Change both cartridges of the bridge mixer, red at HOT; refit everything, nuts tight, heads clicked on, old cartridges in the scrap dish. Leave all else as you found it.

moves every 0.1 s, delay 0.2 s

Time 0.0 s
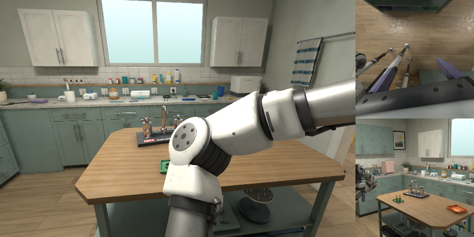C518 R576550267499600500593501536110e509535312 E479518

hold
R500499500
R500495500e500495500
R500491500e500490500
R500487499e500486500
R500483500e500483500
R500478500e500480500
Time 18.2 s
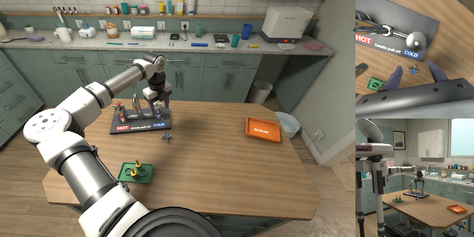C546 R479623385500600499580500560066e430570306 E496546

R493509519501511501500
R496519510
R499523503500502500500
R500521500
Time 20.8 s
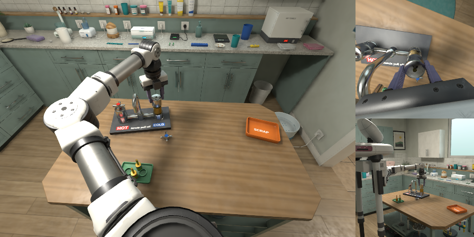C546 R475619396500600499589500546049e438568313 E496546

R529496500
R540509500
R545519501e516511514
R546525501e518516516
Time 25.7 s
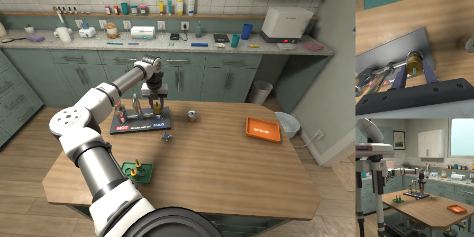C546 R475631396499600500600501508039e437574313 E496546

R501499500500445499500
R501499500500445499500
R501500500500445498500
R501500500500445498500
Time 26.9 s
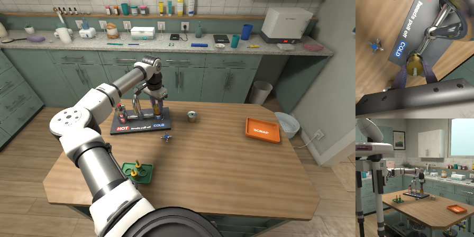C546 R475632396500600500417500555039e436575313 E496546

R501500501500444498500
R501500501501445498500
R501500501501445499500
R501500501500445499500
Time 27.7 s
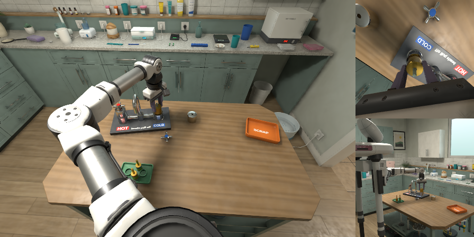C546 R475632396499600500451499413039e437572313 E496546

R500500501501445499500
R501500500501445499500
R501500500501448499510
R500500500500467499509
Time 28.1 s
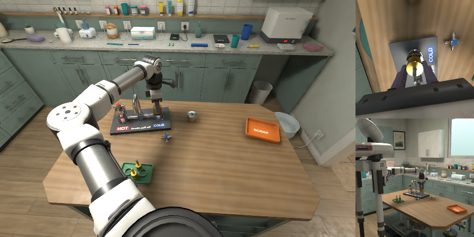C546 R475632396499600500530500405039e437571313 E496546

hold
hold
R500500500500504500500
R500500500500523500500
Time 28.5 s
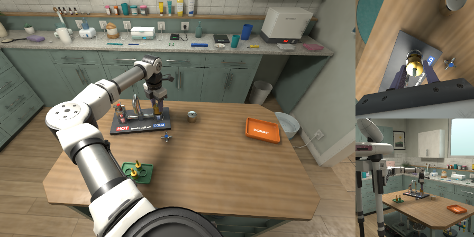C546 R475632396500600500572500431048e437570313 E496546

R500500500501543500500
R500500500501553500500e499506500
R500500500501555501500
R500500501500555501500
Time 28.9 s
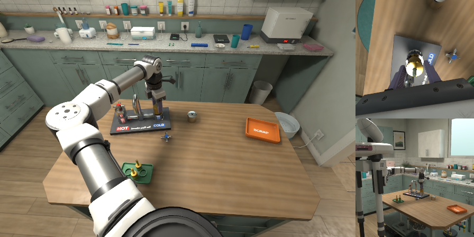C546 R475632396500600500546500411048e437570312 E496546

R499500500500555501500
R500500500500555500500
R500500500501555500500
R500500500501555500500
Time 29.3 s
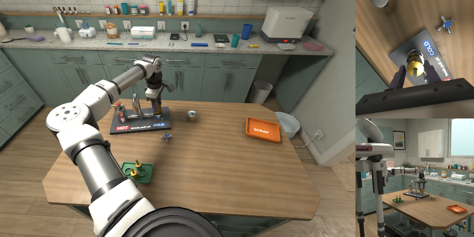C546 R475631396500600500467500406048e437571312 E496546

R500500500501555501500
R500500500500555501500
R500500500500555500500
R500500500500555500500
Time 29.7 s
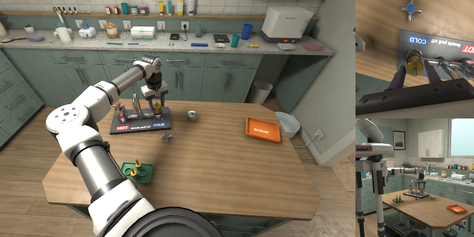C546 R475631396500600501408500460048e436572312 E496546

R500500500501554500500
R500500500501555500500e500504501
R500500500500555501500
R500500500500555501500
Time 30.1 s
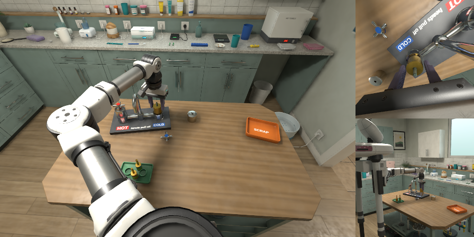C546 R475631396501600500408501539048e436573312 E496546

R500500500500555501500
R500500500500555500500
R500500500500555500500
R500500500501555500500
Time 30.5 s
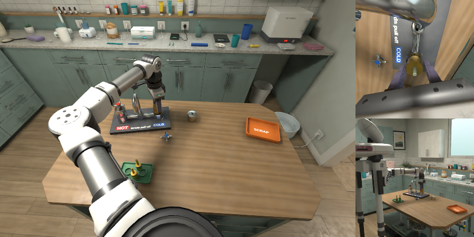C546 R475631396500600500466500594048e437574313 E496546

R500500500501551500500
R500500500500532500500
R500500500500512501500
hold
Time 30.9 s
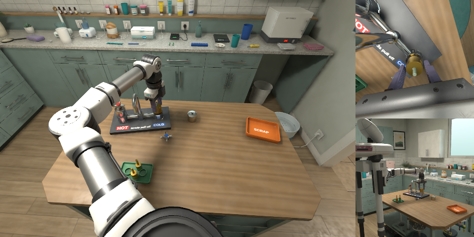C546 R475631396500600500544500590048e436574313 E496546

R500499500500500500483
hold
R500500500
hold
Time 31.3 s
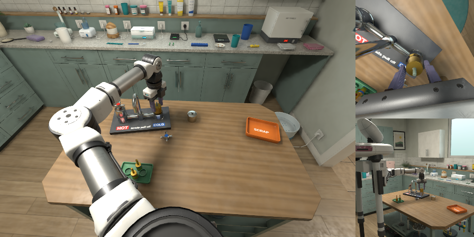C546 R475631396500600500553501585048e437574313 E496546

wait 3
R501500500500500500490
hold
hold
R500500500500477500500
R501500500500454499500e500503501
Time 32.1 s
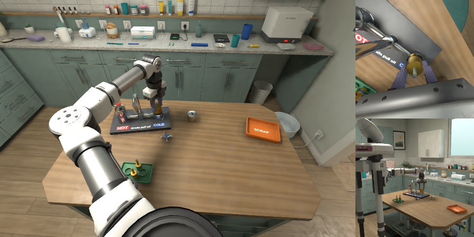C546 R475631396500600499553501585039e437574313 E496546

R501500500500445499500
R501500501500445499500
R501500501500445499500
R501500501500445499500
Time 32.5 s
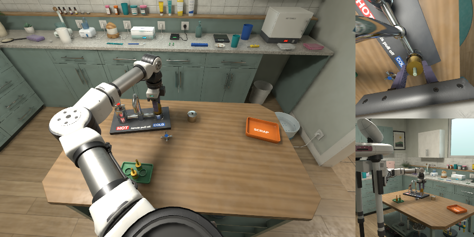C546 R475631396500600500502500600039e437574313 E496546

R501500501500445499500
R501500501500445499500
R501500501500445498500
R501500501500445498500
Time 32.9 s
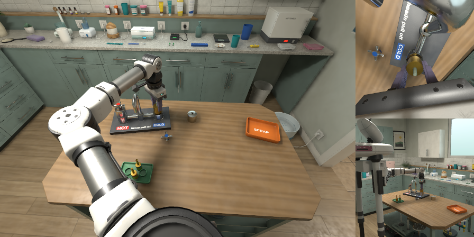C546 R475631396499600500429500570039e437573313 E496546

R501500501500445498500
R501500501500445498500
R501500501500445498500e499502499
R501500501501445498500
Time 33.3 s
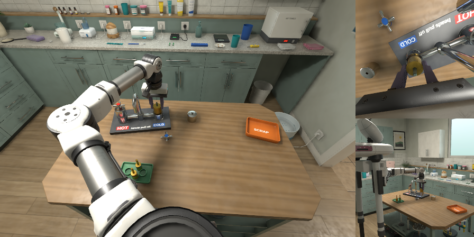C546 R475631396499600500400499496039e437572313 E496546

R501500501501445498500
R501500501501445498500
R501501501501445499500
R501501501501445499500
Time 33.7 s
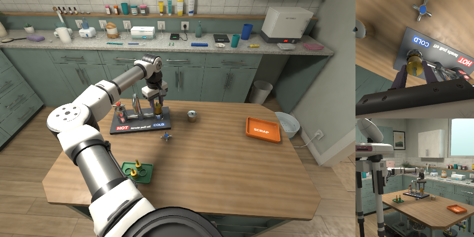C546 R475631396499600500435499424039e437572313 E496546

R501501501501445499500
R500501501501445499500
R500501500501445499500
R501501500500449500510e500501500
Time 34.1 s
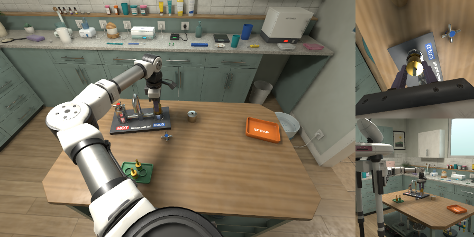C546 R475631396499600500501500400039e437570313 E496546

R501501500500468500509
R501501500501488500500
hold
R499500500500500500500
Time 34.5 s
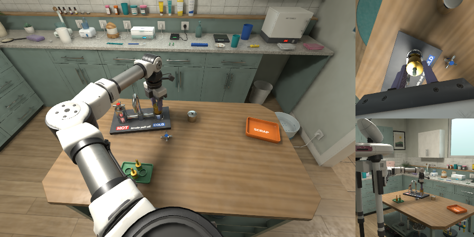C546 R475631396499600500571500429039e437570313 E496546

R499500500
R500500500500504500500
R500500500500523500500
R500500501500543500500
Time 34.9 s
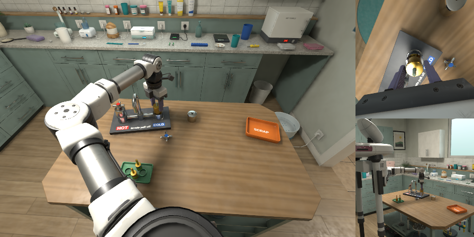C546 R475631396499600500572501431048e437570312 E496546

R500500500500553500500
R500500500501555500500
R500500500501555501500
R500500500501555501500
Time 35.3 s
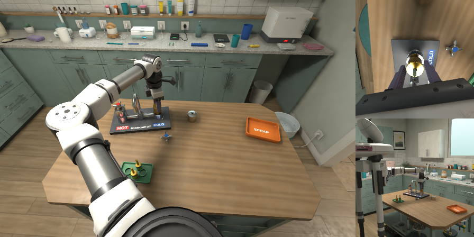C546 R475631396500600500527500404048e437570313 E496546

R500500500500555500500
R499500500500555500500
R500500500501555501500
R500500500501555501500
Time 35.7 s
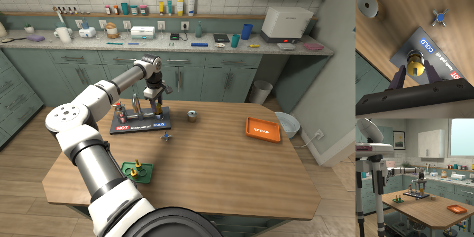C546 R475631396500600500448500414048e436571312 E496546

R500500500500555500500
R500500500500555500500
R500500500500555500500
R500500500501555501500
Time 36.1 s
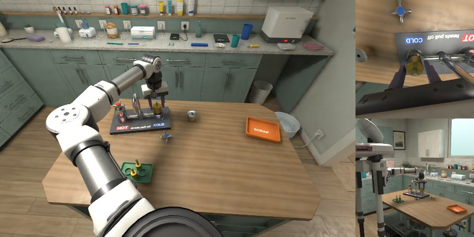C546 R475631396500600500402500479048e436572312 E496546

R500500500501555501500
R500500500500555500500e500505500
R500500500500554500500
R500500500500554501500
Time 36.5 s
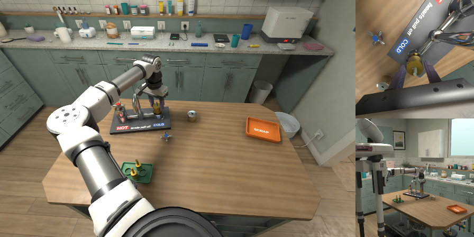C546 R475631396500600500418500558048e436573312 E496546

R500499500500555501500
R500500500500555500500
R500500500500555500500
R500500500501552500500
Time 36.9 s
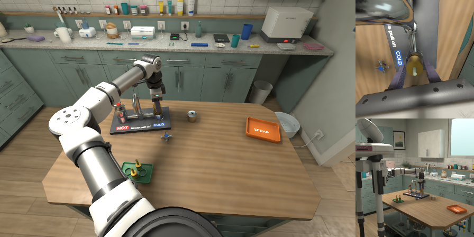C546 R475631396500600499486501599048e437574313 E496546

R500500500501533500500
R500500500
hold
R500500500500500500483
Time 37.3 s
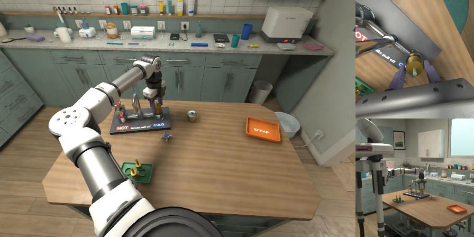C546 R475631396500600500552500586048e436574312 E496546

R500500500
hold
hold
hold
hold
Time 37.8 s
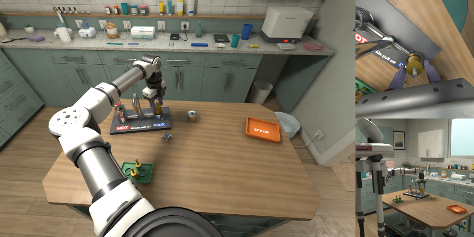C546 R475631396500600500553500585042e436574313 E496546

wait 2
R500500501500477500500
R500500501499454500500
R500500501499446500500
R500500500499445500500e501502501
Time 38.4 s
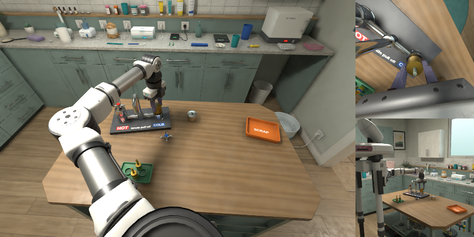C546 R475631396500600500542500591039e436574313 E496546

R500500500500444499500
R501500500499444499500
R501500500499445499500
R501500500499445499500
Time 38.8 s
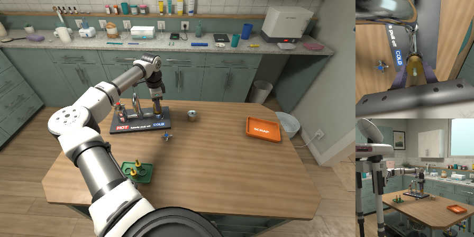C546 R475630396500600500463500593039e436573312 E496546

R501500500499445499500
R501500500499445499500
R501500500500445499500
R501500500500445498500
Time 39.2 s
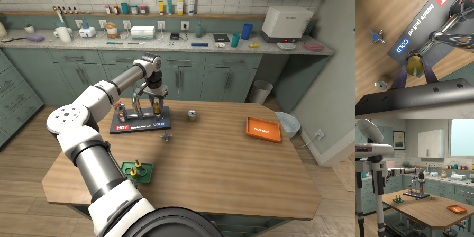C546 R475630396500600500407500536039e436572312 E496546

R501500500500445498500
R501500500500445498500e499502500
R501500500500445498500
R501500500500445498500
